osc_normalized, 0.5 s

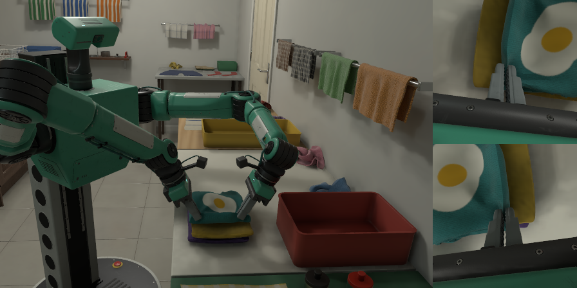R 528 -2 73, 36 31 -88, 64 -77 -1, 4. L 627 79 73, -36 -30 -89, -63 77 0, 4. Base. Camera 1054 -715 610, -52 78 -34, 83 56 3

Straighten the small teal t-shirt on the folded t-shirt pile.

[0.081, -0.097, 0.079, -0.011, -0.008, 0.000, 0.92, 0.085, -0.088, 0.093, 0.000, 0.000, 0.000, 0.93, 0.000, 0.000, 0.000]
